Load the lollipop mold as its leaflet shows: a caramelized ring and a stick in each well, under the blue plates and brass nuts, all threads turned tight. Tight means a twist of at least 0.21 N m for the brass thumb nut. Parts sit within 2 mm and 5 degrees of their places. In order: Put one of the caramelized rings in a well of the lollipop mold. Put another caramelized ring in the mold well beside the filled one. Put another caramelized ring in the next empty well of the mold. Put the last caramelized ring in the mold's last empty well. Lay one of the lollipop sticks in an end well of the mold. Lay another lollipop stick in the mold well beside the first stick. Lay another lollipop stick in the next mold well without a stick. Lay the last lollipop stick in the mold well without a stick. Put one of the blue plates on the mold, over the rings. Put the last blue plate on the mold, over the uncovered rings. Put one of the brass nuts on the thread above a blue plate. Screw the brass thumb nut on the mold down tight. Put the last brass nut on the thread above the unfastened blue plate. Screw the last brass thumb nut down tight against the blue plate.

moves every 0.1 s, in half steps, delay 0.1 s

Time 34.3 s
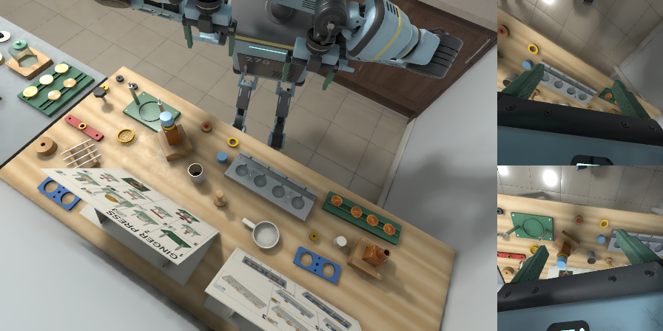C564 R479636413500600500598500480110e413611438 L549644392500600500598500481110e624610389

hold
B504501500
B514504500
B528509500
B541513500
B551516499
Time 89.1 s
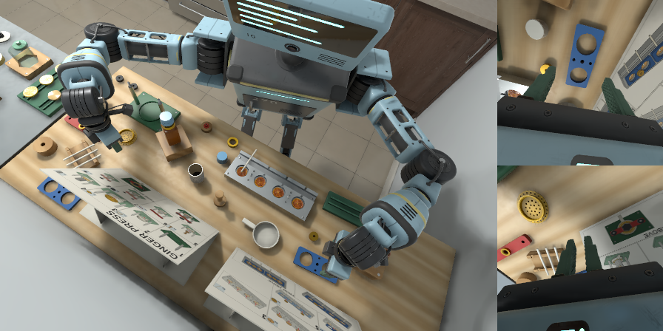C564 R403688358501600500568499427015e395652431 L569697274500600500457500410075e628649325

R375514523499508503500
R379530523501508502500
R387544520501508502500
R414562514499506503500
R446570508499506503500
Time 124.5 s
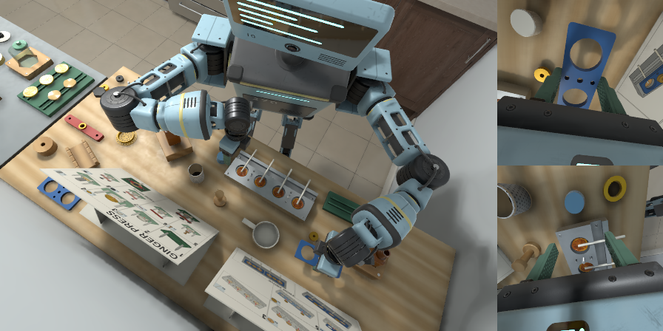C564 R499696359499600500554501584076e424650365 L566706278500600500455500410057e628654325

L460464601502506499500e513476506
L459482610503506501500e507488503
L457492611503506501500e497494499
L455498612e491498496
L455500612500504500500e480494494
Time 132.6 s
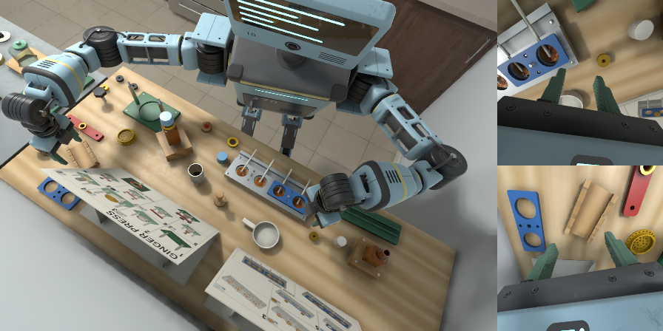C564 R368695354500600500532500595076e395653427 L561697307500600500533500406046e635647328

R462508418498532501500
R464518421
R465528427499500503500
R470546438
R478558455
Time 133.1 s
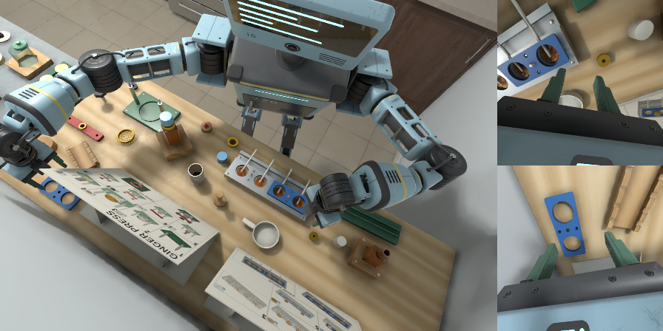C564 R359700334500600500551500586076e400652400 L561697307500600500533500406046e635647328

R488554477
R496538493
R498518501
hold
hold
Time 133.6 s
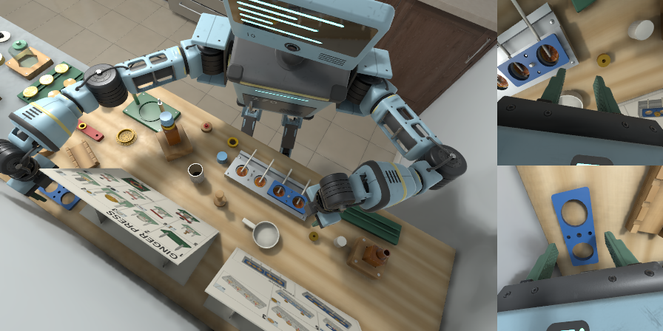C564 R356710329499600500550501586076e404656390 L561697307500600500533500406046e635647328

R500512500502502499500
R501524502502504499500
R501534502
R499536503499504498500
R500530500
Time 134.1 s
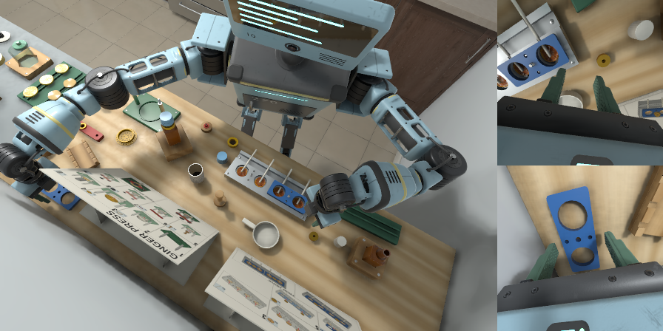C564 R356715330500600501552500585076e405658389 L561697307500600500533500406046e635647328

R502520499
R502508499
R500502500
hold
hold
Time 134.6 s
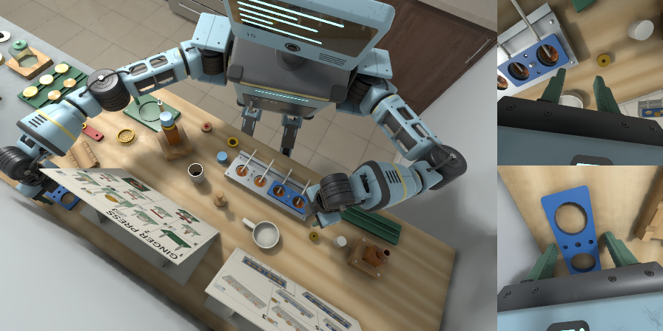C564 R357719330500600500553500585076e405660389 L561697307500600500533500406046e635647328

R500500500500500500460
R500500500500500500460
R500500500500500500460
R500500500500500500460
R500498500500500500490
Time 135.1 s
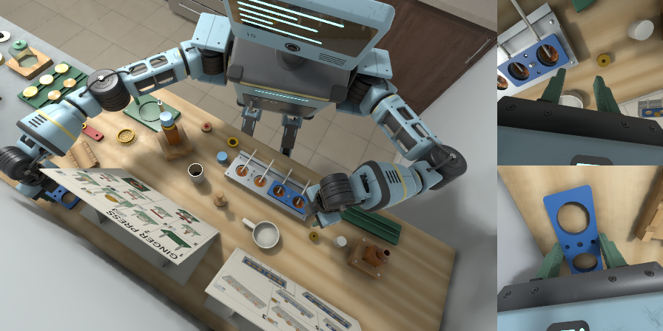C564 R357719329500600500553500585057e405660389 L561697307500600500533500406046e635647328

R500486500500500500490
R500468500500500500490
R501444502
R503424508
R508402516
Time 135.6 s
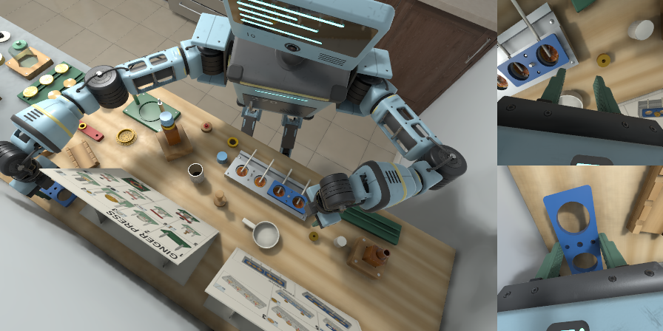C564 R357710330500600500553500585057e404657390 L561697307500600500533500406046e635647328

R515392531500498500500
R525402550502490499500
R531420568502482499500
R541444583501468497500
R548466597501452497500
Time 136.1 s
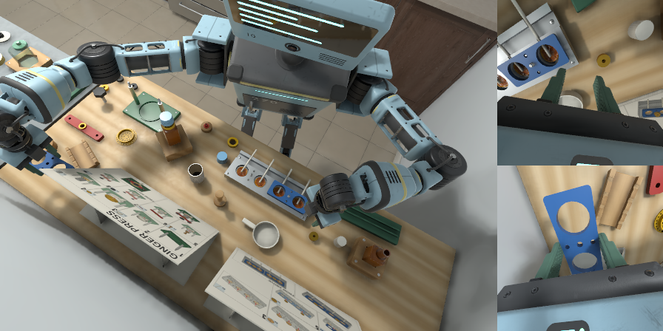C564 R362686342500600500544500590057e398649405 L561697307500600500533500406046e635647328

R555484605501444497500
R563494607501440497500 L500500500
R580500589501440497500
R601502566501440497500
R614500527501438497500
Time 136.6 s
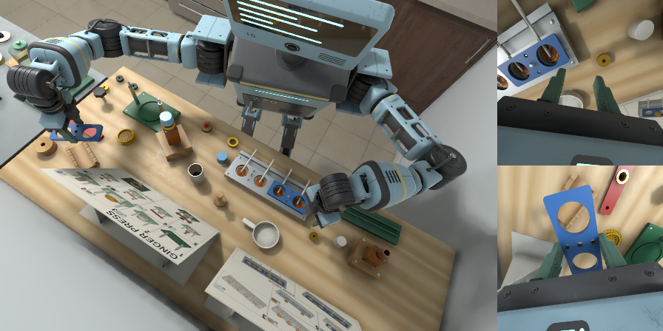C564 R380682368499600500494500600057e396653436 L561697307500600500533500406046e635647328

R619500490501438497500
R619502460502440499500
R614502441502440499500
R612502433501438497500e494484421 Le502500499
R611500436501440497500e501480412
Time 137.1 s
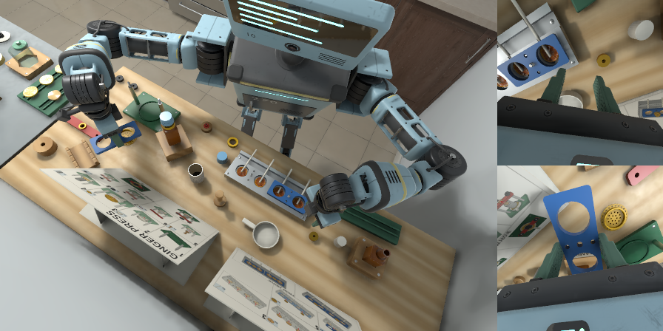C564 R410683362499600500442499582057e395652434 L561697307500600500533500406046e635647328

R613500439499440498500e504478410 Le499500498
R615502446499440498500e510480408
R616498454499440498500
R619498464500442500500
R624500475500442500500
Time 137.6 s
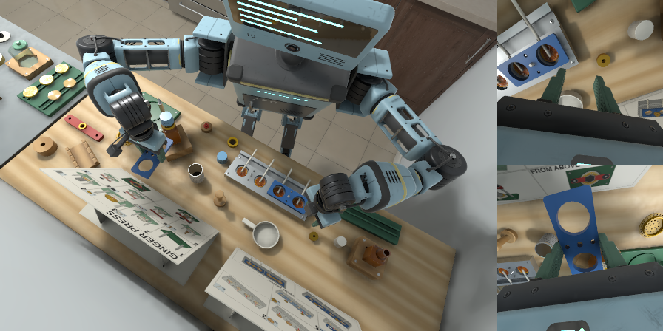C564 R441682347500600500408500538057e397647410 L561697307500600500533500406046e635647328

R625500484501440497500e536480408
R624500494501440497500e541480412
R624500501499442498500e548482412
R625504506500442500500e558486408
R625504506500442500500e567490407
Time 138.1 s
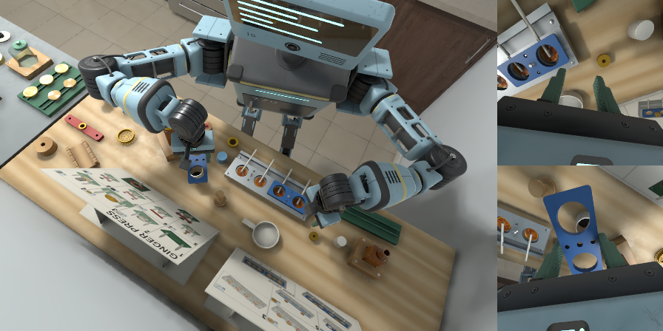C564 R474683345500600500401500484057e408642385 L561697307501600500533500406046e635647328

R623512507500440500500e575496409
R621524508501440497500e584500416
R616538507501442497500
R606558506500442500500
R580570506499446498500
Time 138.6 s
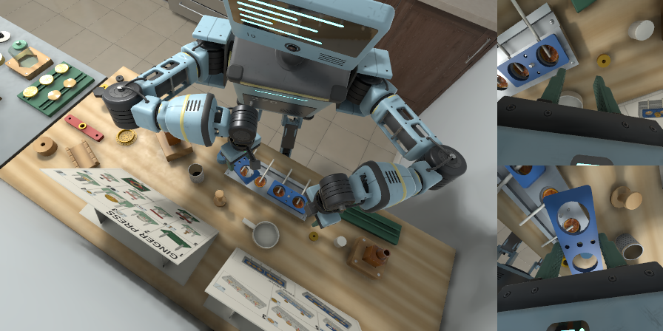C564 R506689347500600501425500434057e429642362 L561697307501600500533500406046e635647328

R550576504499456498500
R522566500499470498500
R507546500499482498500
R500526500
hold
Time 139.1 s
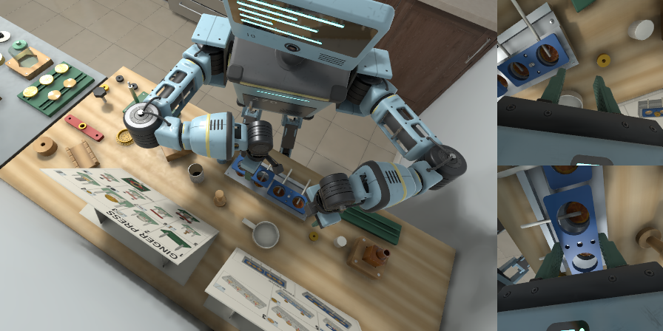C564 R516705348500600500448500414057e440652354 L561697307500600500533500406046e635647328

hold
hold
hold
R495500496501502502500
R493502493
R494506494
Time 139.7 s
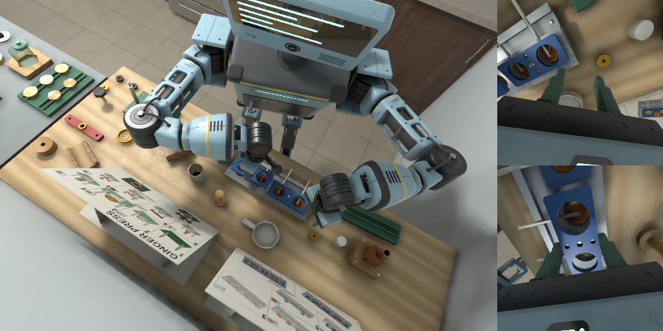C564 R515706347500600500448500415057e439653354 L561697307500600500533500406046e635647328

R497510499
R501512502
R500512500
R500512500
R500510500
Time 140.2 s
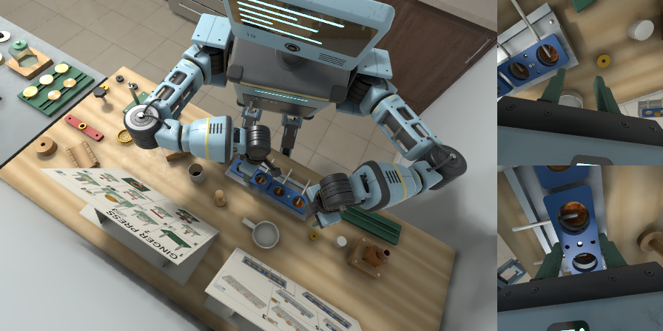C564 R515709347500600500448500415057e439654354 L561697307500600500533500406046e635647328

R500510500
R500512500e500500500
R500512500
R500506500
hold
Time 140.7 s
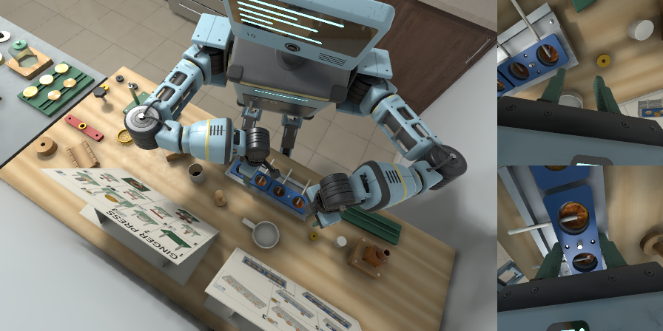C564 R515712347500600500448500415057e439655354 L561697307500600500533500406046e635647328

hold
R498504501501500502515 L505502490500494500500
L513506475500486500500
L522516460500476500500
R502498499 L528526451500468500500
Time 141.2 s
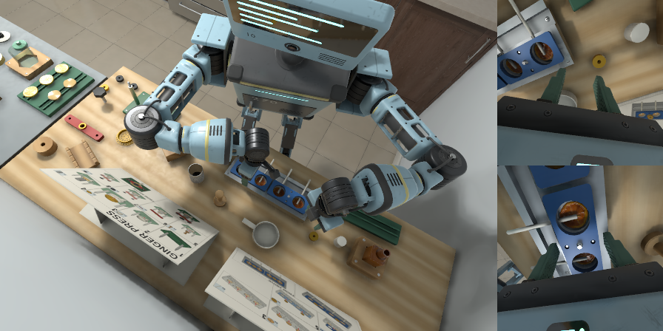C564 R515712347500600500447500415072e439655354 L562698303500600500540500408046e635648328

R502484499 L526538455500466500500
R497468499500502500474 L520548464498468501500
R481448500 L511544481498478501500
R461436501500500500500 L504532495500488500500
R426442500 L500514500
